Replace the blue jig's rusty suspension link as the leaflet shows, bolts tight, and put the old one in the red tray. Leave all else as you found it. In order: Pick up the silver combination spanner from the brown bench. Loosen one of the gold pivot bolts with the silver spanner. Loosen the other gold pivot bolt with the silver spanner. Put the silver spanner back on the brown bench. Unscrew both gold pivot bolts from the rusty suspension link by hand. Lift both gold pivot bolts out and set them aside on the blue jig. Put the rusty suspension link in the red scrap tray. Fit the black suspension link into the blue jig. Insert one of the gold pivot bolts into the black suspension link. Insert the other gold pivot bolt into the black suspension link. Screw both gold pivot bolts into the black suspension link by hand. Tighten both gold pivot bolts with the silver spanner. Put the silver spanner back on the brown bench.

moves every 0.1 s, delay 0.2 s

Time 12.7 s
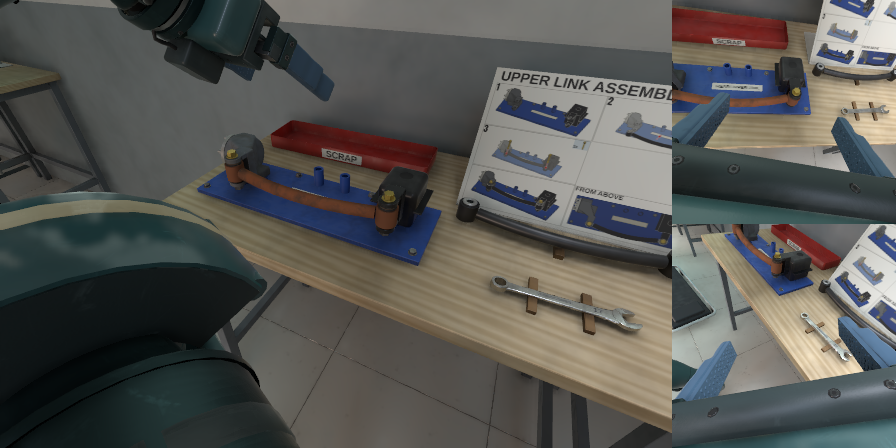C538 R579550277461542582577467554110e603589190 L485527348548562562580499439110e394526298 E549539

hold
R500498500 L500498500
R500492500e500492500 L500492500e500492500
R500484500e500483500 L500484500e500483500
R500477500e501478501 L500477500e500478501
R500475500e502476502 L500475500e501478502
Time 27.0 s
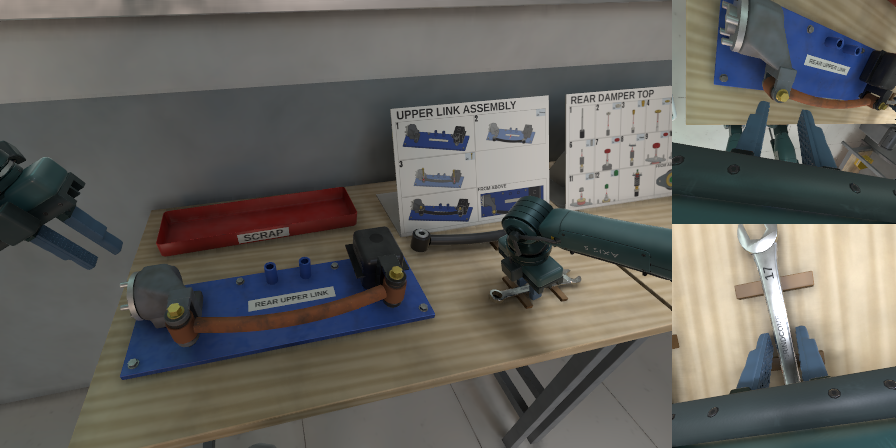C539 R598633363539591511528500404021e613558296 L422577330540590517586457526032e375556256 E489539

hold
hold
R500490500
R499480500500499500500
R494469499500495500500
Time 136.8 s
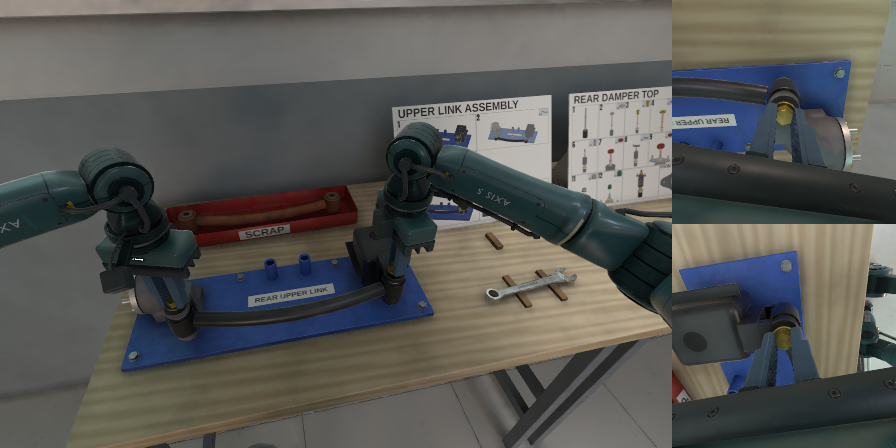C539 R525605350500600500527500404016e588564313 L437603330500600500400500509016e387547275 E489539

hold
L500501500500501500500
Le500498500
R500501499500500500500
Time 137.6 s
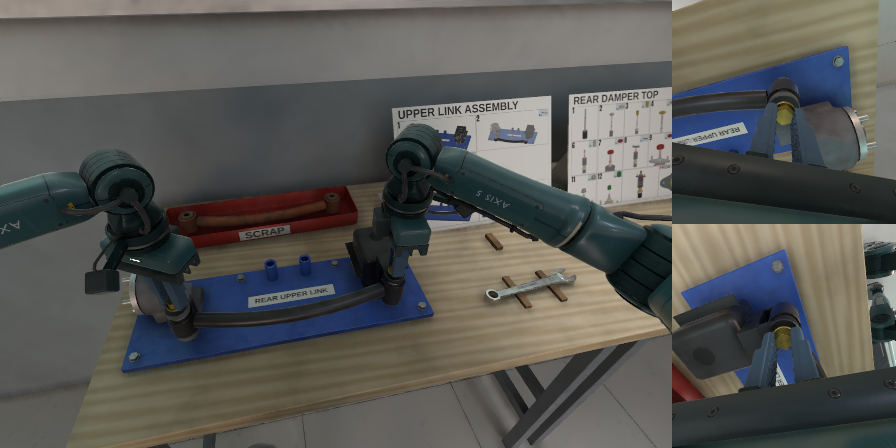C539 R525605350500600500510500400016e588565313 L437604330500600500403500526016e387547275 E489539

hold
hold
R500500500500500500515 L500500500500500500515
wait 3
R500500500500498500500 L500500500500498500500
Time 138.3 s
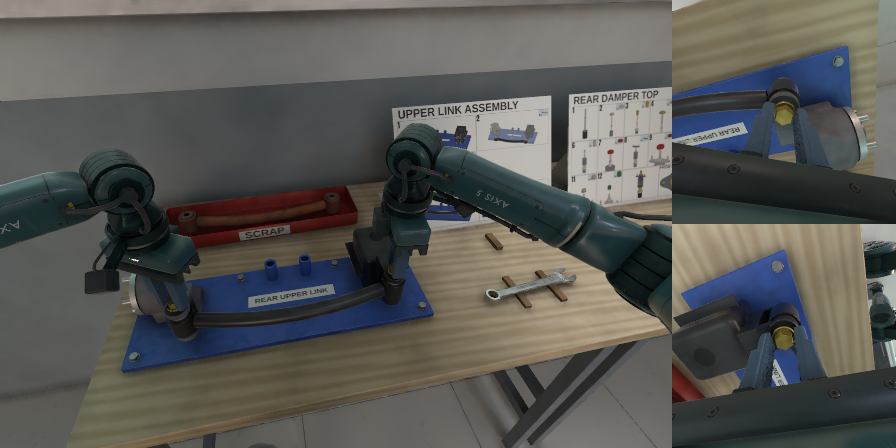C539 R525605350500600500509500400027e588565313 L437604330500600500403500526027e387547275 E489539

R500501500500479500500 L500501500500480500500
R500501500500456500500 L500501500500458500500
R500500500500445500500 L500501500500446500500
R500500500500443500500 L500500500501443501500
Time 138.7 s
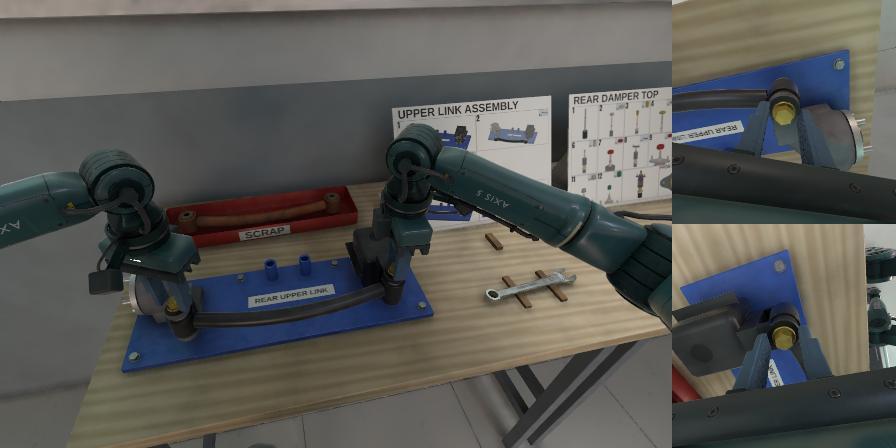C539 R525605350500600500522500403031e588565313 L437604330500600500401500513031e387547275 E489539

R500500500500443500500 L500500500501443501500
R500500500500443500500 L501500500501443500500
R500499500500443500500 L500500500500443500500
R500500500500443500500 L500500500500443500500e500499500
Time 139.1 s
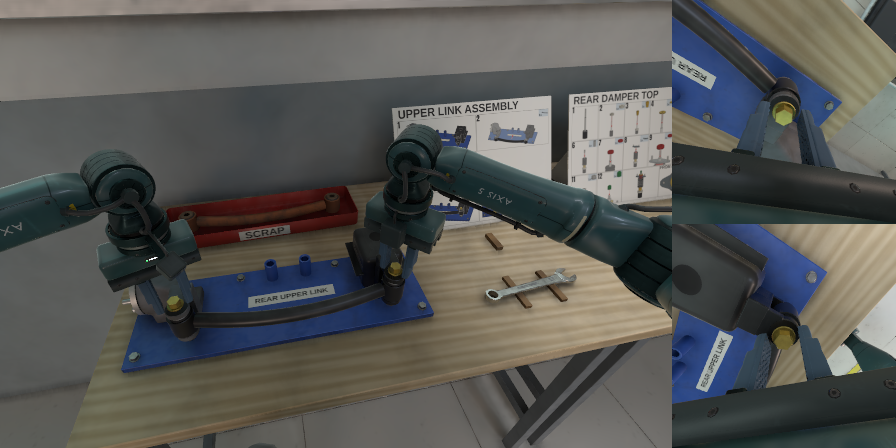C539 R525605350500600500588500453031e589562313 L437604330500600500424500435031e387548275 E489539

R500500500500443500500 L500500500501443500500
R500500500500443500500 L500500500501443501500
R500500500500443500500 L500500500500443501500
R500500500500443500500 L500500500501443500500
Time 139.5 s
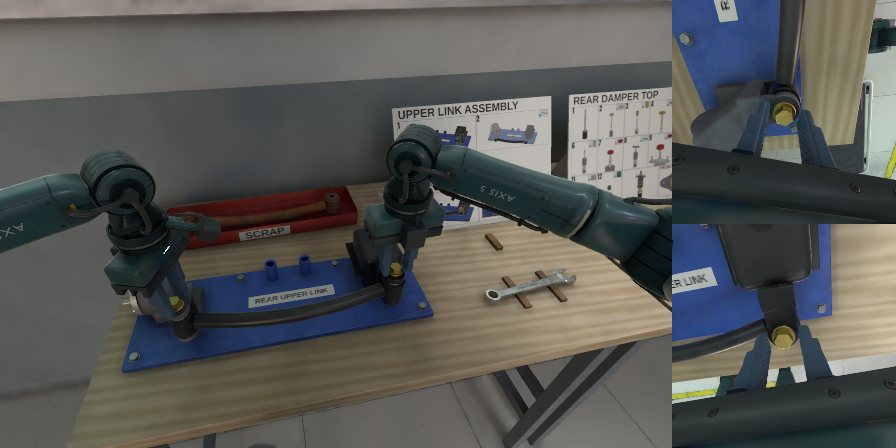C539 R525605350500600500593500537031e590560313 L437604330500600500501500400031e387549275 E489539

R500499500500443500500 L500500500501442500500
R500499499500443500500 L500500499500443500500
R500500500500442500500 L500500500500443501500
R500500501500443500500 L500499500501443501500e501501501
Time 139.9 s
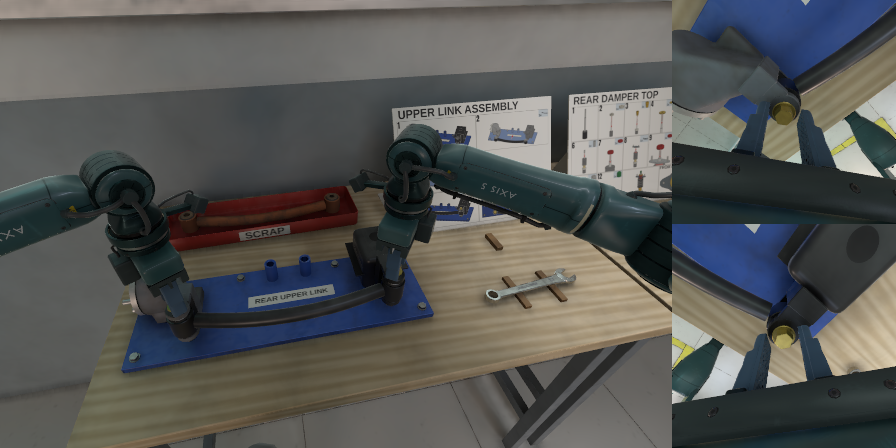C539 R525605350500600500532500595031e590558314 L436604330500600500577500437031e387550275 E489539

R500500500500443500500 L501500500501443500500
R500500500500443500500 L500500500501443500500
R500500500500443500500 L500500500500442501500
R500500500500443500500 L500500500500442501500e501500501
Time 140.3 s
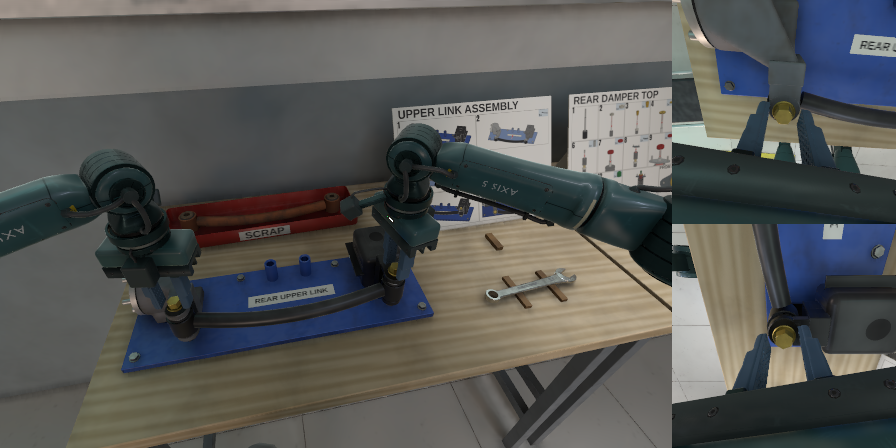C539 R525605350500600500448500585031e591556314 L437604330500600500598500518031e387551275 E489539

R500499500500443500500 L500500500500443500500
R500499500500443500500 L500499500501443500500
R500500500500443500500 L500500500501443501500
R500500500500444500500 L500500500500444501500
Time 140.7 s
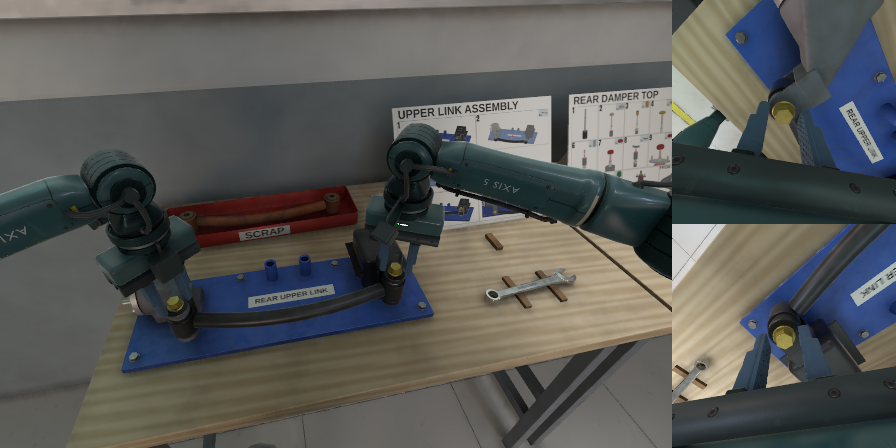C539 R525605350500600500401500515031e591554314 L437604330500600500549500587031e388552275 E489539

R500500500500462500500 L500500500500462500500
R500500500500485500500 L500500500500485500500
hold
hold
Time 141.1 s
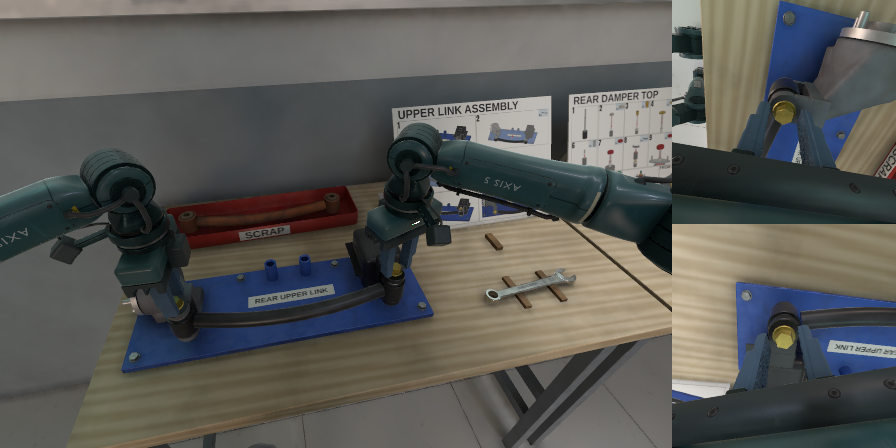C539 R525605350500600500418500443031e591553314 L437604330500600500476500597031e388554275 E489539

R500500500500500500469 L500500500500501500469
hold
hold
hold
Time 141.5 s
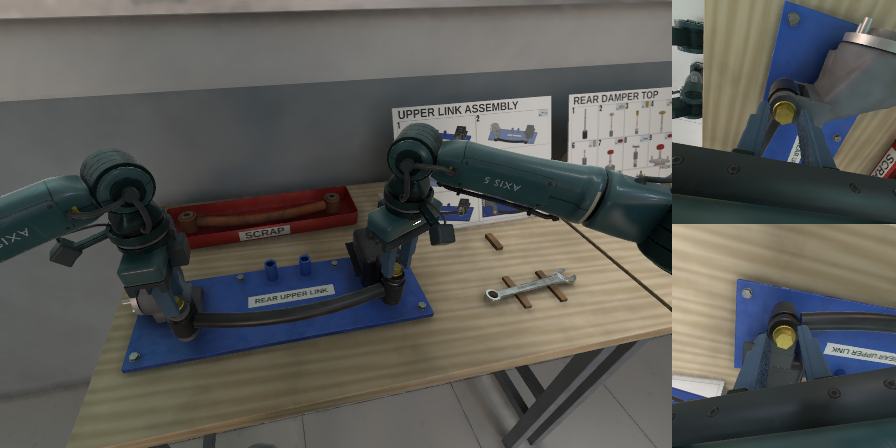C539 R525605350500600500419500441026e591553314 L437604330500600500474500597030e388554275 E489539

hold
hold
R500500500500502500500 L500500500500501500500
R500500500500520500500 L500500500500519500500
R500500500500543500500 L500500500500543499500
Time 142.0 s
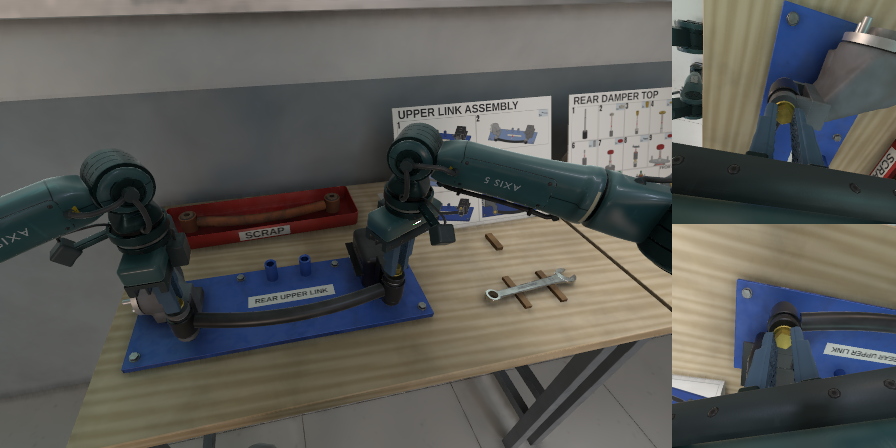C539 R525605350500600500419500441016e591553314 L437604330500600500474500597016e388554275 E489539

R500500500500554500500 L500500500499555499500
R500500500500557500500 L500500500499557500500
R501500500500557500500 L500500500499557500500
R501500500499557500500 L500500500499557499500
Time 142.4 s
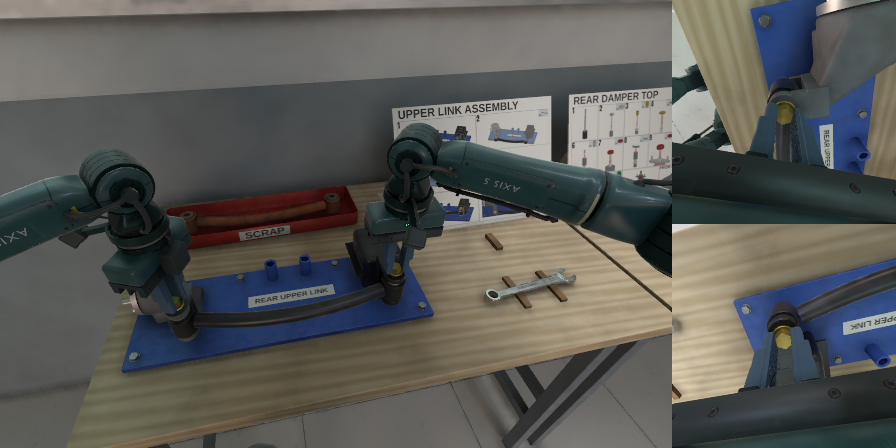C539 R525605350500600500400500491016e591554314 L437604330500600500527500596016e388553275 E489539

R501500500499557500500 L500500500499557499500
R501500500500557500500 L500500500499557500500e499494500
R501500500500557500500 L500500500499557500500
R501500500500558500500 L500500500499557500500
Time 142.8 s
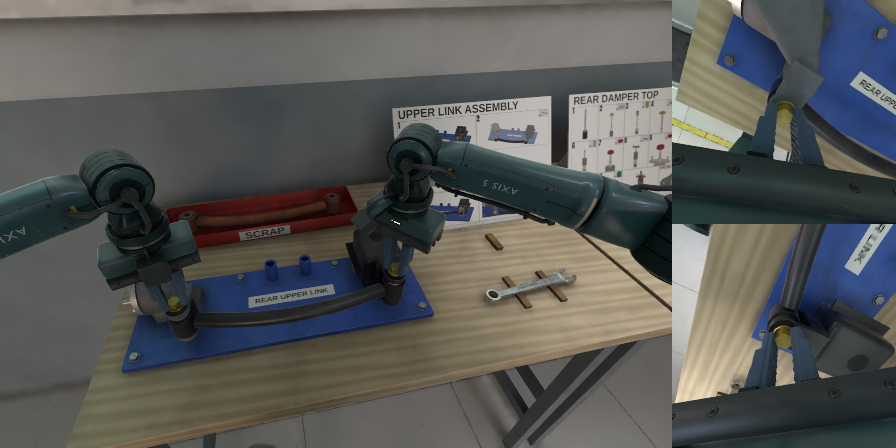C539 R525605350500600500429500570016e591556314 L437604330500600500591500541016e388552275 E489539

R501500500500558500500 L500500500499557500500
R501500500499557500500 L500500500499558499500
R501500499499557500500 L500500500499558499500
R501500499500558500500e500501500 L501500500499557500500
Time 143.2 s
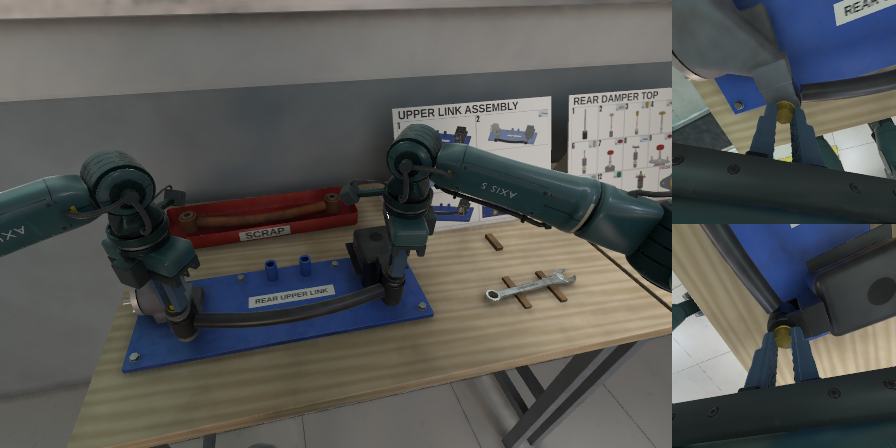C539 R525605350500600500508500600016e590558314 L437604330500600500590500457016e387550275 E489539

R501500499500558500500 L501500500499557500500
R501500499499557500500 L501500500499558499500
R501500499499557500500 L501500500499557499500
R501500499500557500500 L501500500499557499500
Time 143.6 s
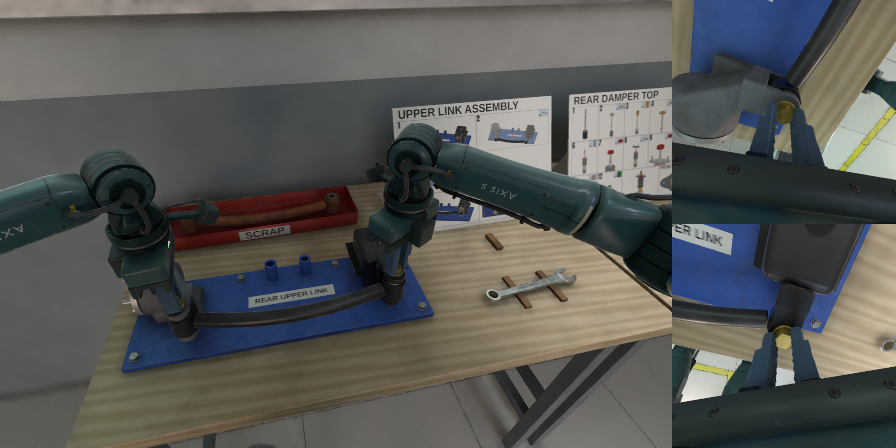C539 R525605350500600500582500558016e590559313 L437604330499600500525501403016e387549275 E489539

R501500499500557500500 L501500500499557500500
R501500499499557500500 L501500500499557500500
R501500499500557500500 L500500500498557500500
R501500499500557500500 L500500499498557500500
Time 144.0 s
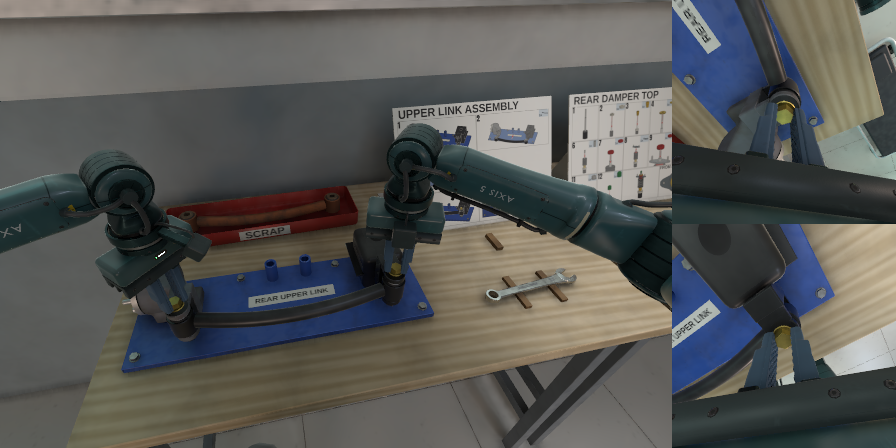C539 R525605350500600500597500475016e590561313 L437604330500600501442501418016e387549275 E489539

R501500499499557500500 L500500499499557500500e500494501
R501500499500556500500 L500500499499556500500
R501500499500538500500 L500500499499538500500
L500500499499515500500
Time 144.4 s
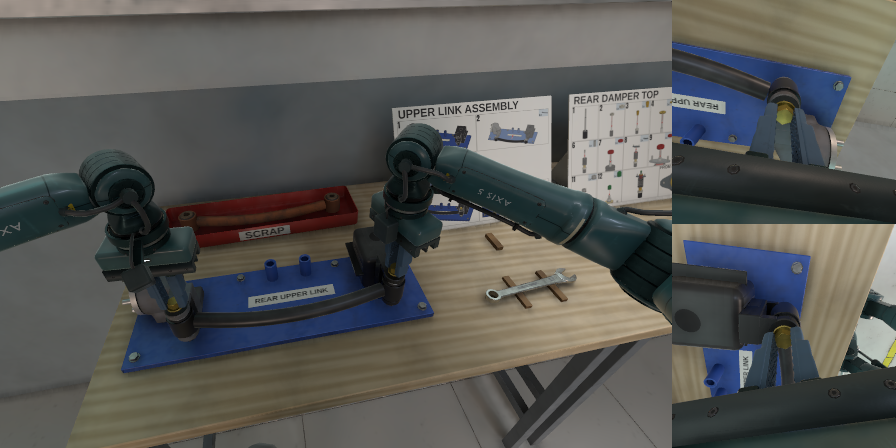C539 R525605350500600500543500410016e589564313 L437604330500600501400500492016e387547275 E489539

R501500500500503500500
hold
hold
R501500500500499500515 L500500499499499500515
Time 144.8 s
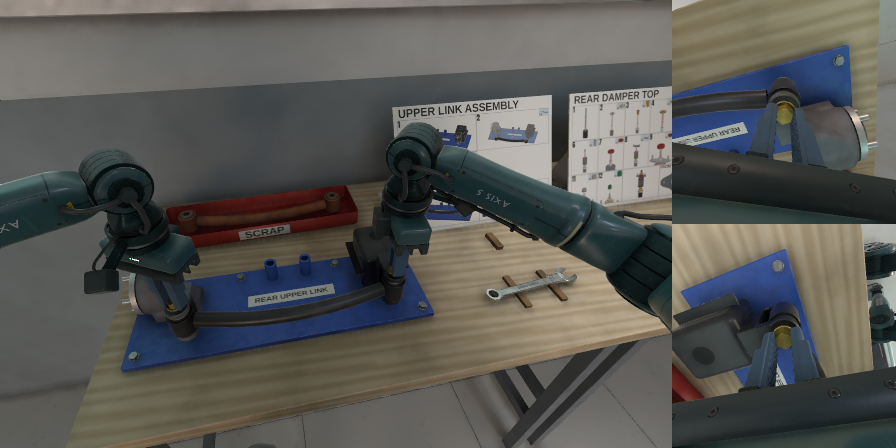C539 R525605350500600500510500401016e588565312 L437604330500600501404500526016e387546275 E489539

hold
L500499500500500500500
hold
R499500499500498500500 L500500501500498500500
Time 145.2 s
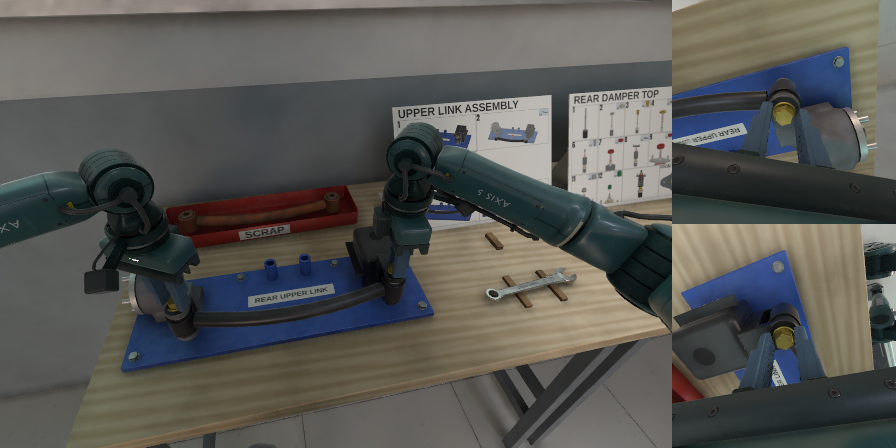C539 R525605350500600500510500401027e588565313 L437604330500600500403500526031e387546275 E489539

R499500499500480500500 L500500500500480500500
R500500500500458500500 L500500500500458500500
R500500501500446500500 L500500500501446501500
R500500500500443500500 L500500500501443501500
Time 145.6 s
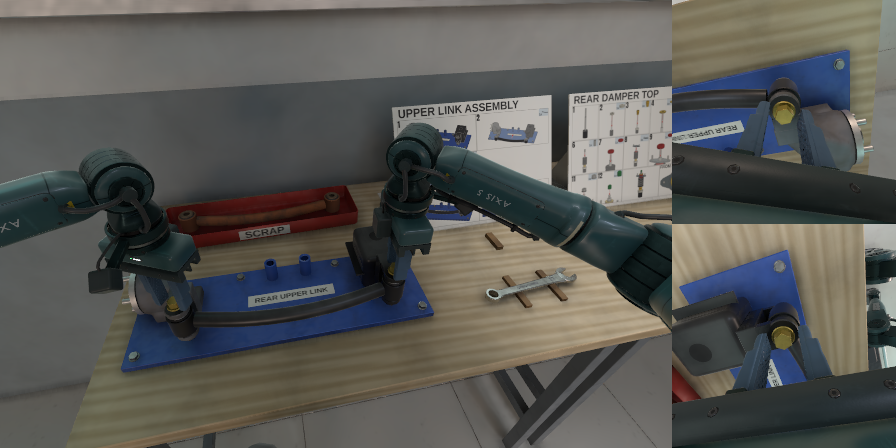C539 R525605350500600500523500403031e588565313 L437604330500600500401500513031e387547275 E489539

R500500500500443500500 L500500500500443500500
R500500500500443500500 L500500500500443500500
R500500500500443500500 L500500500501442500500
R500500500500443500500 L500500500501443501500
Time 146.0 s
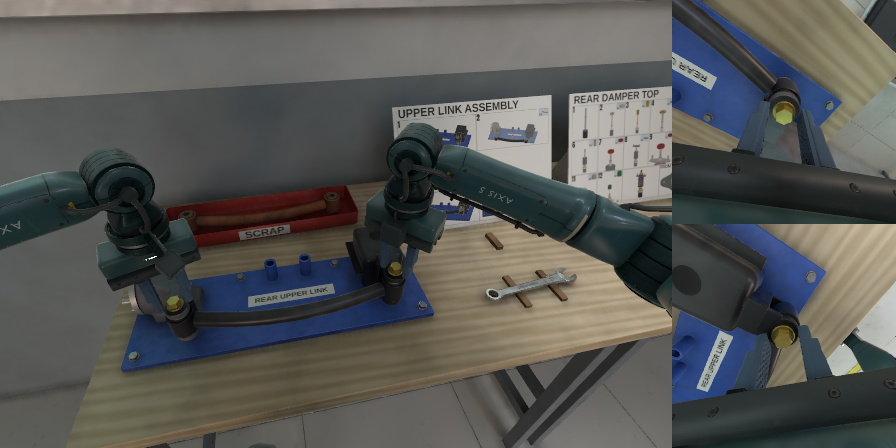C539 R525605350500600500588500452031e589562313 L436604330500600500424500435031e387548275 E489539

R500500500500443500500 L500500500500443501500e500499500
R500500500500442500500 L501500500501443500500
R500500500500443500500 L500500500501443500500
R500500500500443500500 L500501500501443500500
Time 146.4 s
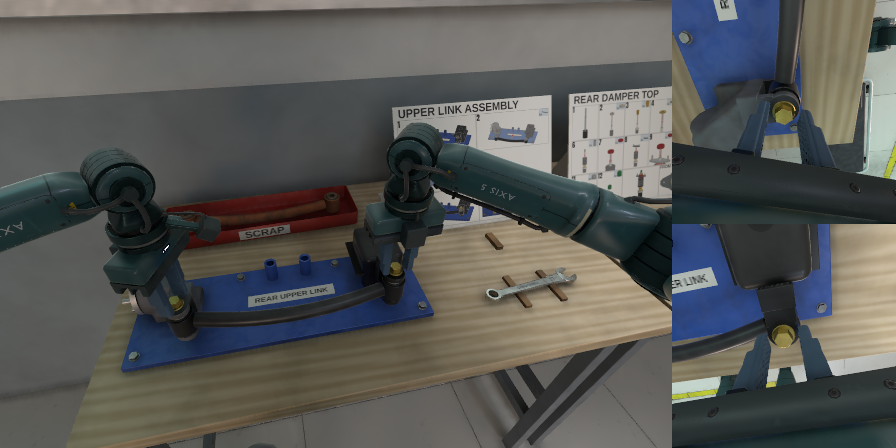C539 R525605350500600500593500537031e590560313 L436604330500600500501500400031e387549275 E489539

R500500500500443500500 L500500500501443501500
R500500500500443500500 L500500500500443501500
R500500500500443500500 L500500500500442500500
R500500500500443500500 L500500500501442500500
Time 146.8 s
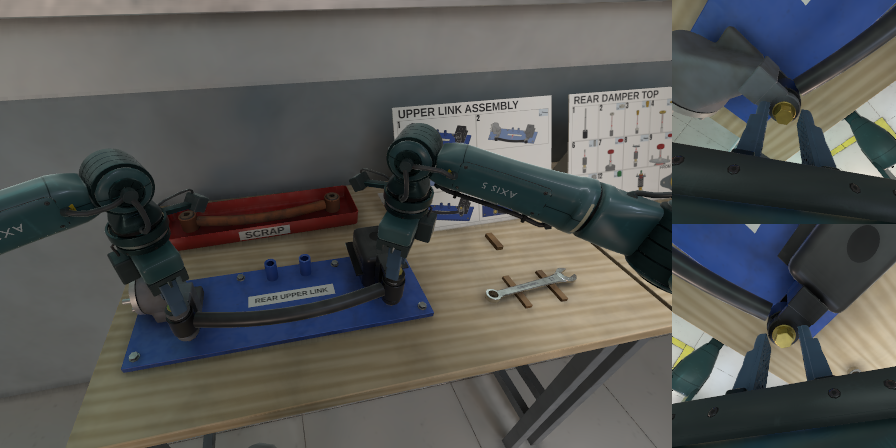C539 R525605350500600500532500595031e591557314 L437604330500600500577500436031e387550275 E489539

R500500500500442500500 L500500500501443500500e500499500
R500500500500442500500 L500500500500443500500
R500500500500443500500 L500500500500443501500
R500500500500443500500 L500500500500443501500
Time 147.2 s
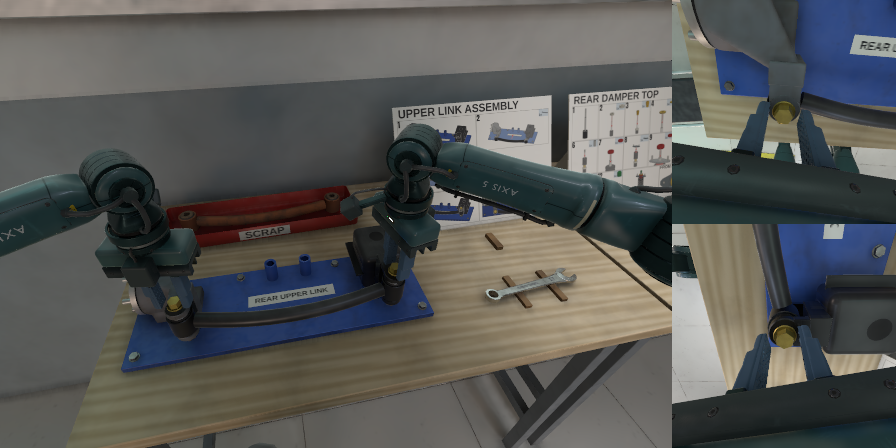C539 R525605350500600500448500585031e591556314 L437604330500600500598500518031e387551275 E489539

R500499500500443500500 L500500500501443501500
R500500500500443500500 L500500500501443501500
R500500500500443500500 L501500499501443500500
R500500500500444500500 L500500500500444500500
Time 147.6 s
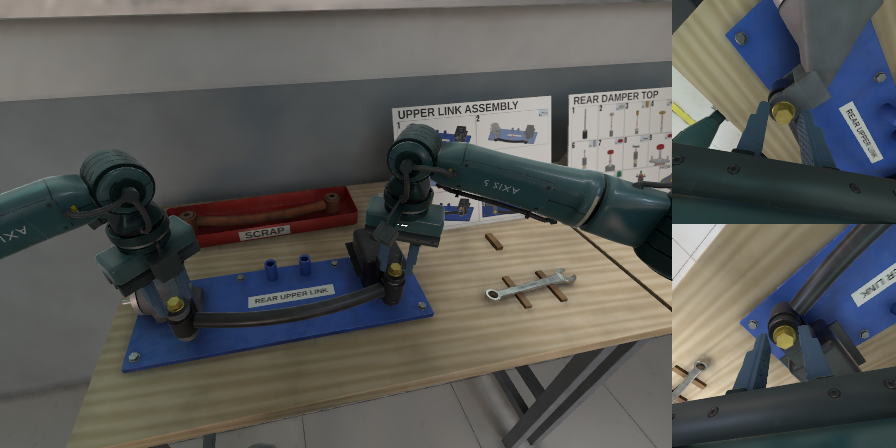C539 R525605350500600500401500515031e591554314 L436604330500600500549500587031e388552275 E489539

R500500500500462500500 L500500500500462500500
R500500500500485500500 L500500500500485500500
L500500500
hold
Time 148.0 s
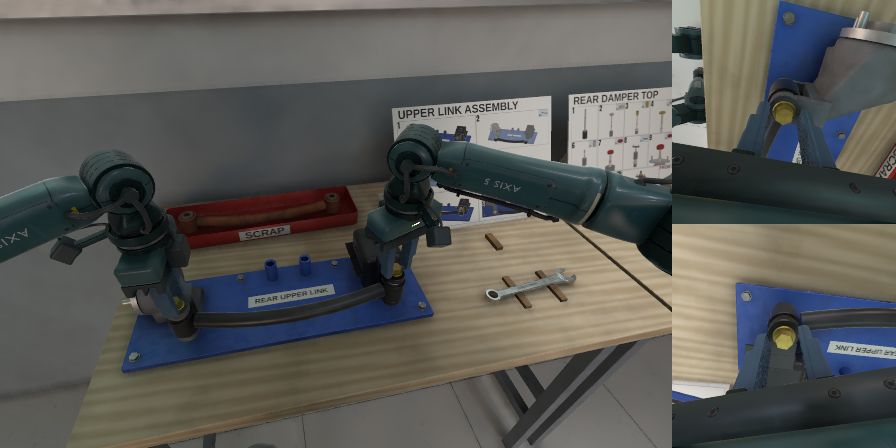C539 R525605350500600500418500443031e591553314 L437604330500600500476500597031e388554275 E489539

R500500500500500500469 L500500500500500500469
hold
hold
hold
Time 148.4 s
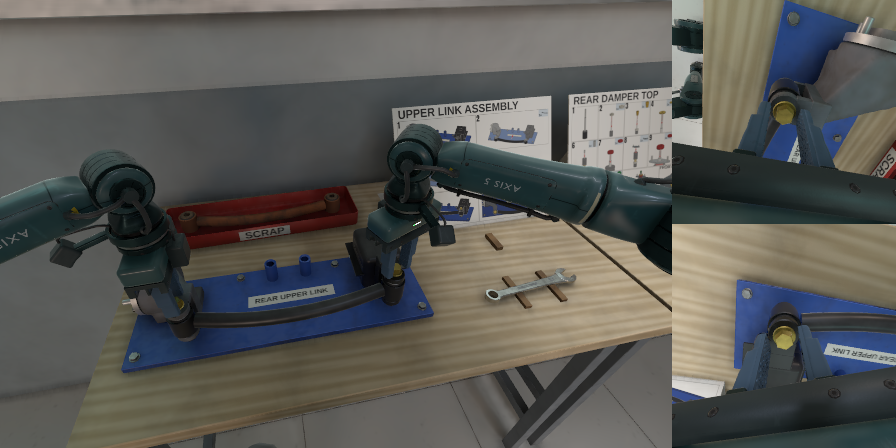C539 R525605350500600500419500441031e591553314 L437604330500600500474500596025e388554275 E489539

hold
hold
R500500500500502500500 L500500500500502500500
R500500500500520500500 L500500500500520500500
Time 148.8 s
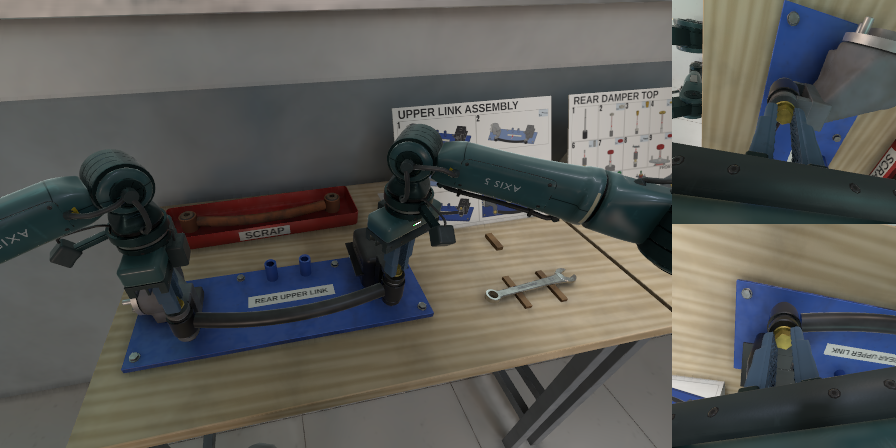C539 R525605350500600500419500441016e591553314 L437604330500600500474500596016e388554275 E489539

R500500500500543499500 L500500500500543500500
R500500500500554500500 L500500500499554500500
R500500500500557500500 L500500500499557500500
R500500500500557500500 L500500500499557499500
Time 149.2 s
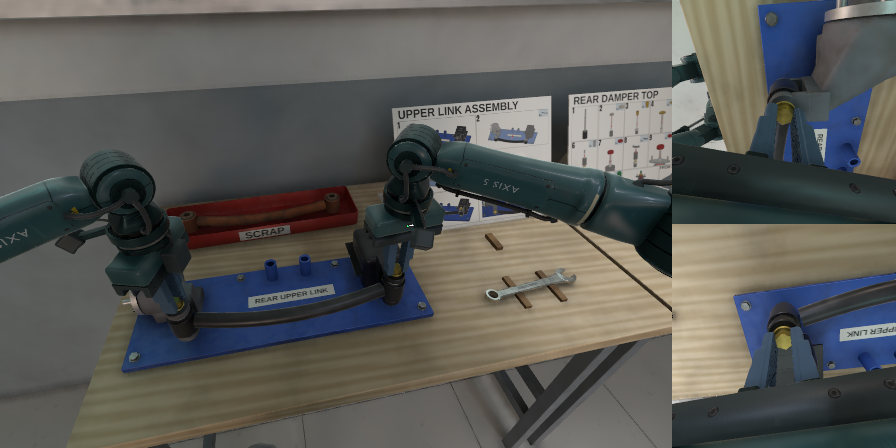C539 R525605350500600500402500480016e591554314 L437604330500600500516500599016e388554275 E489539

R501500500500557500500 L500500500499557499500e499492501
R501500500500558500500e500500500 L500500500499557500500
R501500500500558500500 L500500500499557500500
R501500500499557500500 L500500500499558500500
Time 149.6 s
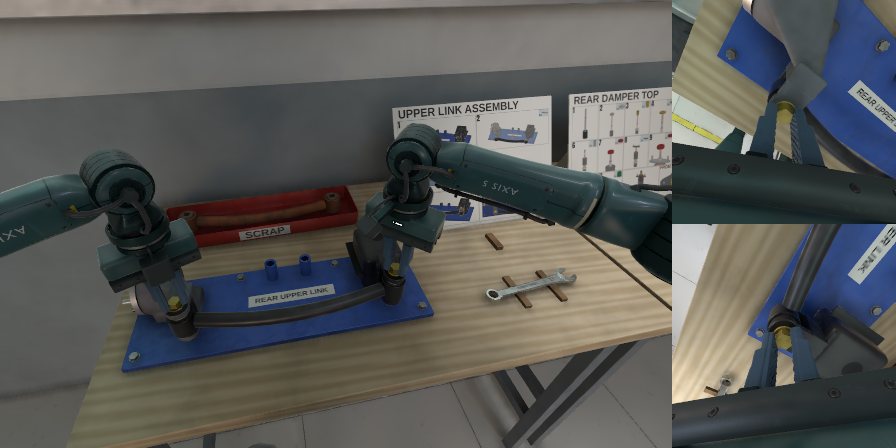C539 R525605350500600500421500562016e591555314 L437604330500600500586500551016e388551275 E489539

R501500500499557500500 L500500500499558500500
R501500500500558500500 L500500500499557499500
R501500500500558500500 L500500500499557499500
R501500499500557500500 L500500500499557500500
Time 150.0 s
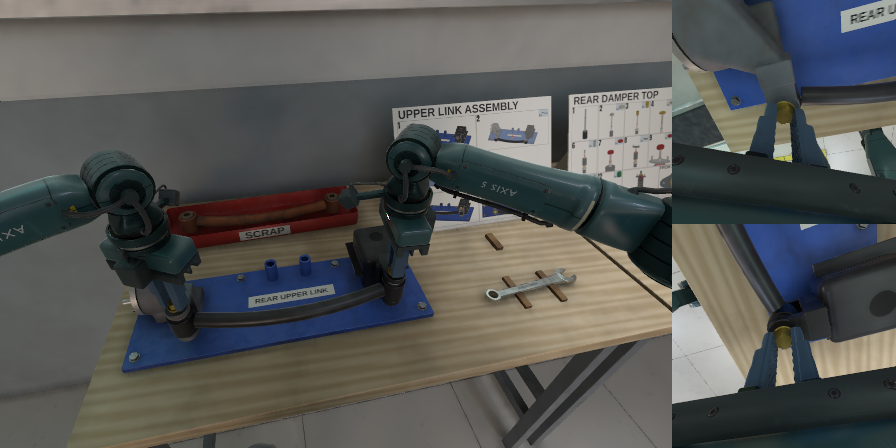C539 R524605350500600500497500600016e591556314 L437604330500600500594500467016e387550275 E489539

R501500499500557500500 L500500500499558500500
R501500499499557500500 L500500500499558499500
R501500499499557500500 L500500500499557499500
R501500499500557500500 L500500500499557500500
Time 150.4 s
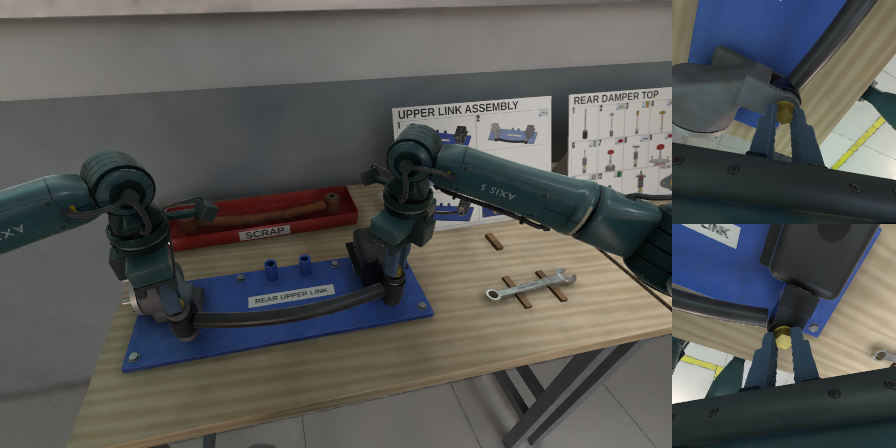C539 R524605350500600500575500567016e590559314 L437604330500600500535500406016e387549275 E489539

R501500499499557500500 L500500500499557500500
R501500499499557500500 L500500500499557500500
R501500499500558500500 L500500500499557500500
R501500499500558500500 L500500500499557500500
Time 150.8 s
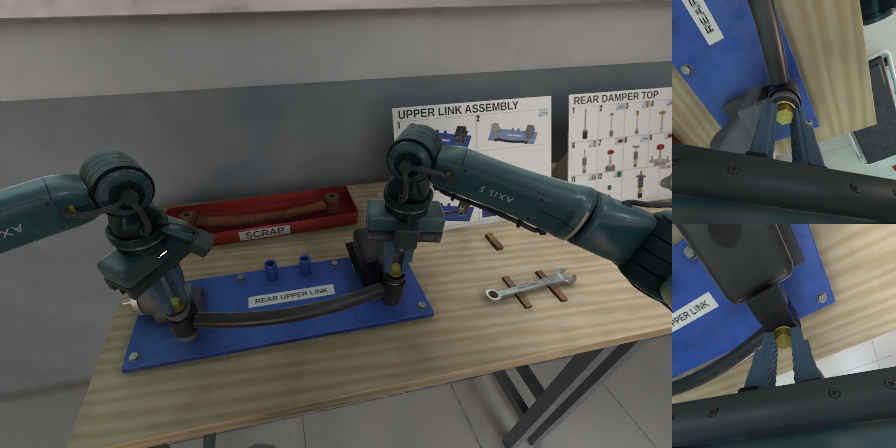C539 R525605350500600500599500486016e590561313 L437604330500600501451501413016e387549275 E489539

R500500499499557500500 L500500500498557500500
R500500499499557500500 L500500500498558500500
R500500499500556500500 L500500500499556500500
R500500499500538500500 L500500500500538500500
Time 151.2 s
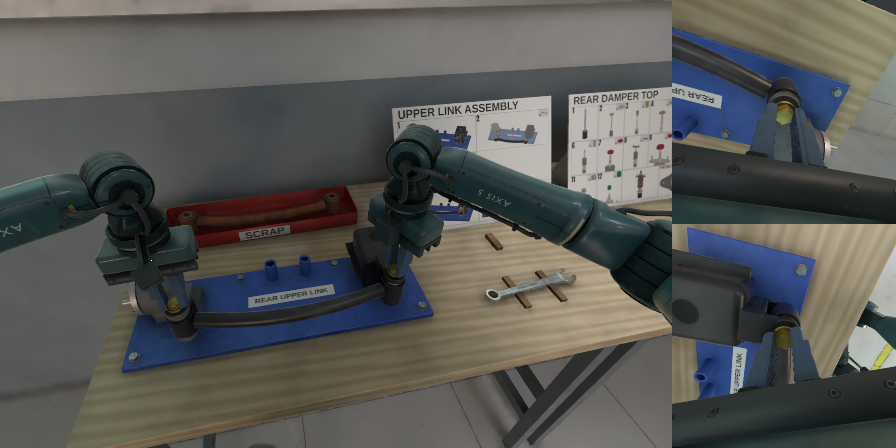C539 R525606350500600500552500415016e589564313 L437604330500600500402500481016e387548275 E489539

L500500500500515500500
R500500499500502500500
hold
R500500500500500500515 L500500500500500500515
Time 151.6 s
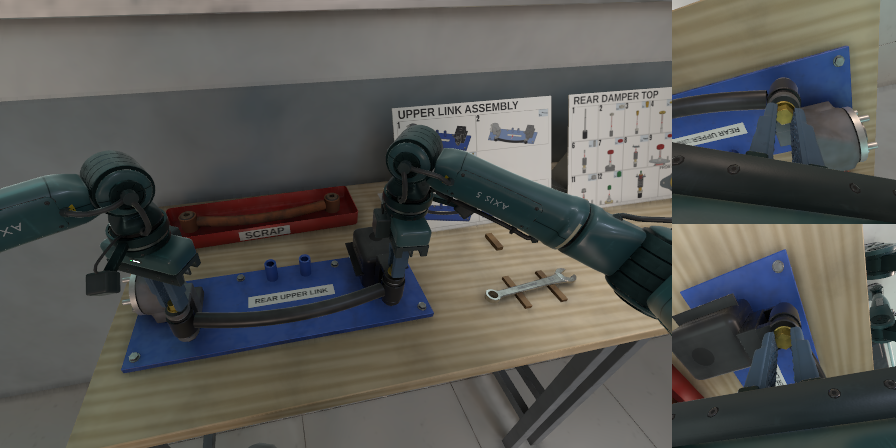C539 R525606350500600500510500401016e588566312 L437604330500600500403500526016e387548275 E489539

hold
hold
hold
R500500500500498500500 L500500499500498500500
R500500500500480500500 L500500499500480500500
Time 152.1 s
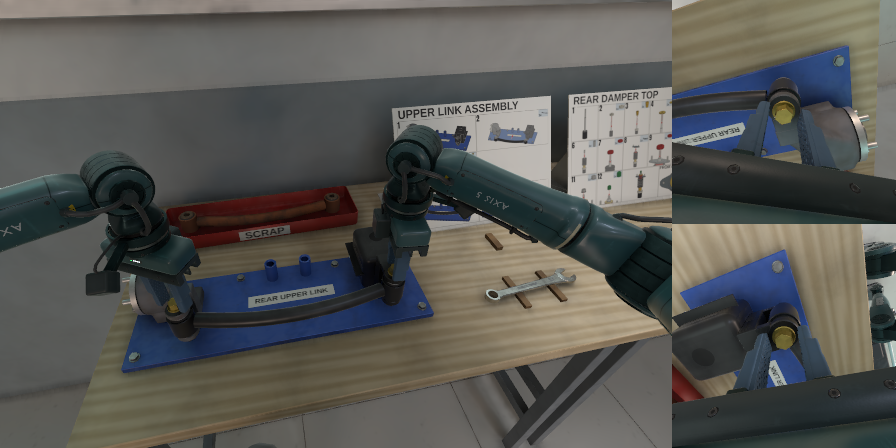C539 R525606350500600500510500401031e588566312 L437604331500600500403500526031e387548275 E489539

R500500500500457500500 L500500500500458500500e501499501
R500500500500446500500 L500500501500446500500
R500500500500443500500 L500500500500443501500
R500500500500443500500 L500501499501443501500
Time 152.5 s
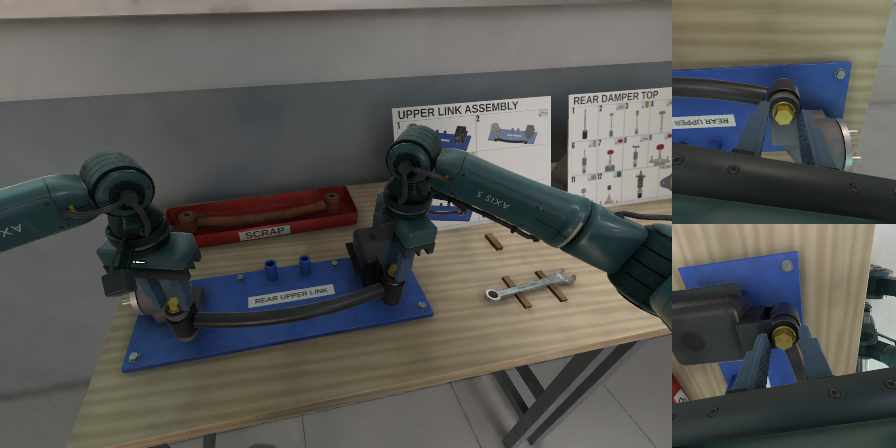C539 R525606350500600500541500409031e589565313 L437605330500600500400500495031e387548275 E489539

R500500500500443500500 L500500500501443500500
R500499500500443500500 L500500500501443500500
R500500500500443500500 L500500500500443500500e500500500
R500500500500443500500 L501500500500443500500
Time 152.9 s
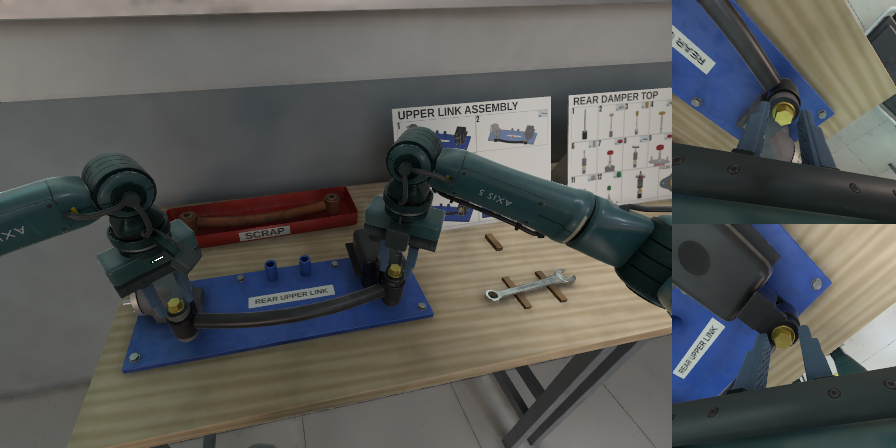C539 R525606350500600500596500473031e590562313 L437605330500600500440500420031e387549275 E489539

R500500500500443500500 L500500500501442501500
R500500500500442500500 L500500500501442501500
R500500500500442500500 L500500500501443500500
R500500500500443500500 L500500500500443500500
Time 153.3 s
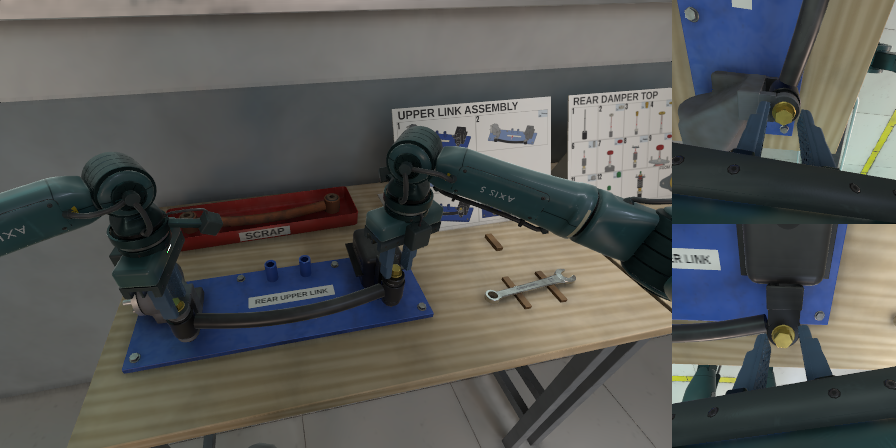C539 R525606350500600500583500556031e590559313 L437605330500600500523500403031e387550275 E489539

R500500500500443500500 L500500500500443500500e500501500
R500500500500443500500 L500500500501443501500
R500500500500443500500 L500500500501442501500
R500500500500443500500 L500500500501443500500
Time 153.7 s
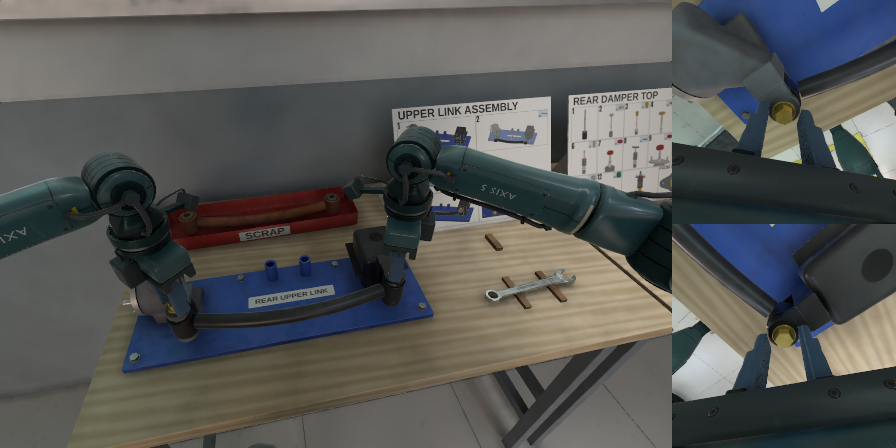C539 R525606350500600500510500599031e591557314 L437605330500600500589500454031e388551275 E489539

R500500500500443500500 L500500500500443500500
R500500500500442500500 L500500500500442500500
R500500500500442500500 L501500500500442501500e501501501
R500499500500443500500 L500500500500443501500
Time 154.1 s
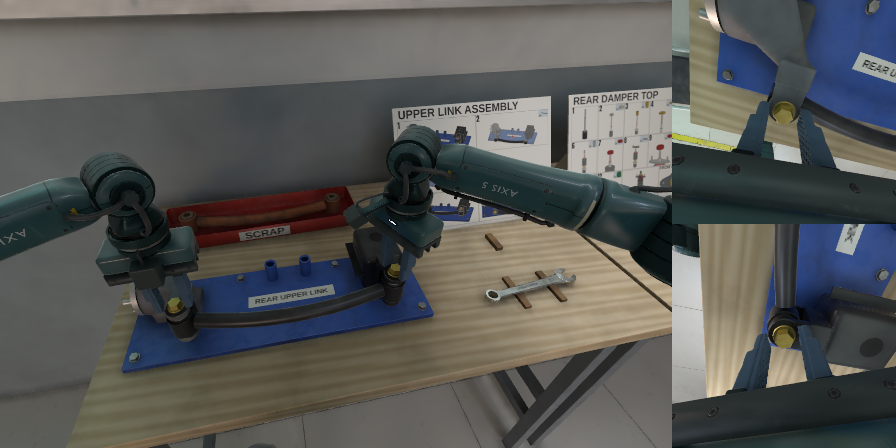C539 R525606350500600500431500572031e591556314 L436605330500600500592500539031e388552275 E489539

R500499500500443500500 L500500500501443501500
R500500500500443500500 L500500500501443500500
R500501500500444500500 L500500500500445500500
R500500500500463500500 L500500500500463500500
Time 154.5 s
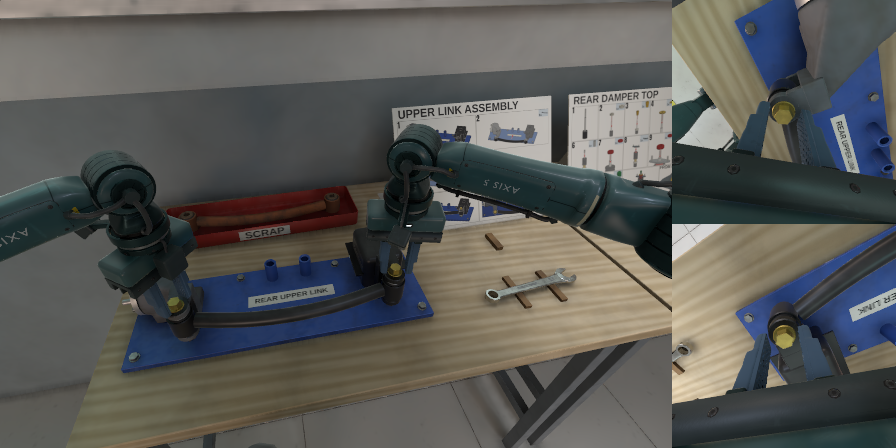C539 R525605350500600500400500493031e591554314 L437604330500600500529500596031e388553275 E489539

R500500500500486500500 L500500500500485500500
hold
hold
R500500500500500500469 L500500500500501500469
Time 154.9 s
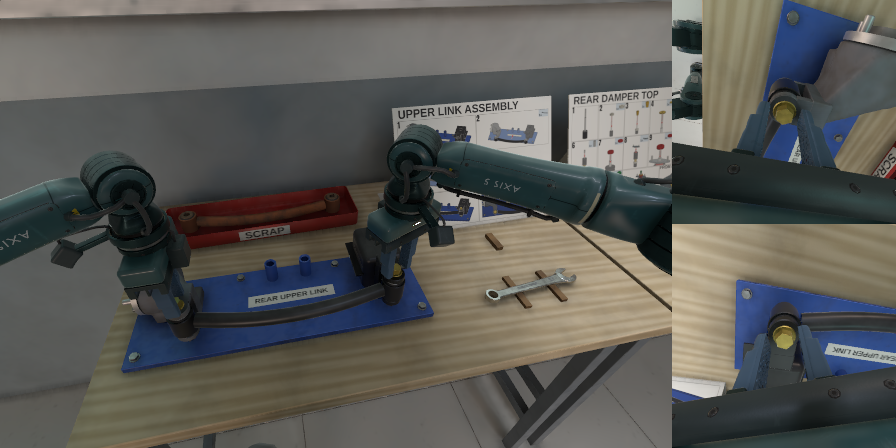C539 R525606350500600500419500441031e591553314 L437604330500600500474500597031e388555275 E489539

hold
hold
hold
R500500500500502500500 L500500500500501500500
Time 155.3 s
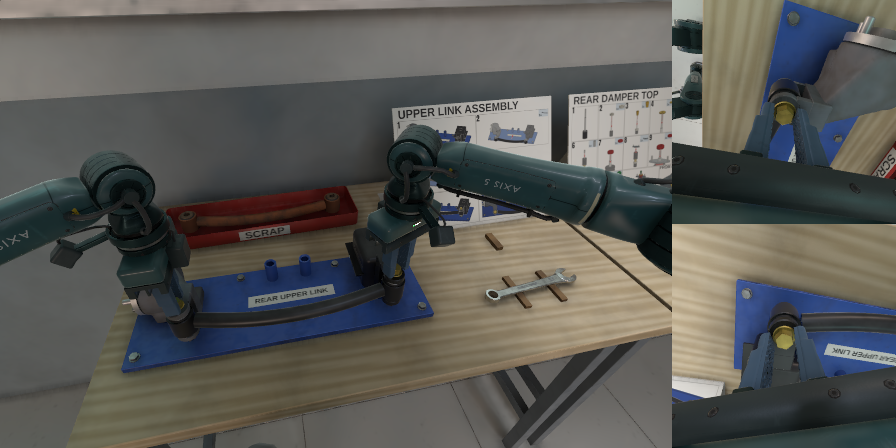C539 R525606350500600500419500441018e591553314 L437604330500600500474500597018e388555275 E489539

R500500500500520500500 L500500500500519500500
R500500500500543500500 L500500500500543500500e499493501
R500500500500554500500 L500500500500555500500
R500500500500557500500e500500500 L500500500499557500500
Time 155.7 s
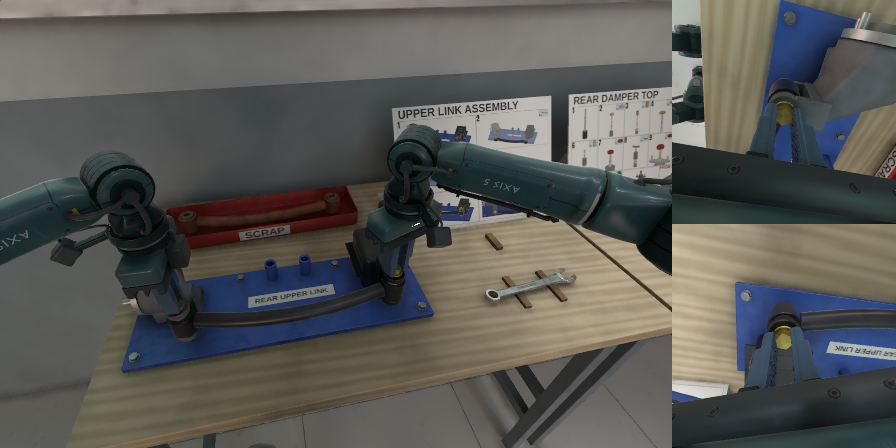C539 R525606350500600500412500452016e591553314 L436604330500600500486500599016e388555275 E489539

R500500500500557500500 L500500500499557500500
R501500500499557500500 L500500500499557499500
R501500500499557500500 L500500500499557499500
R501500500500556500500 L500500500499556500500
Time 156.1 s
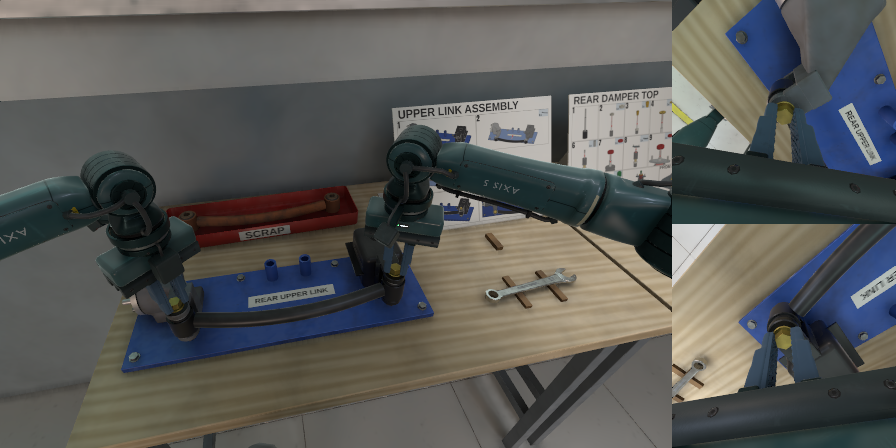C539 R525606350500600500406500534016e591554314 L437604330500600500565500576016e388552275 E489539

R501500500500544500500 L500500500499544500500
R501500500500529500500 L500500500499529500500
R501500500500521500500 L500500500500521500500
R501500500500519500500 L500500500500519500500
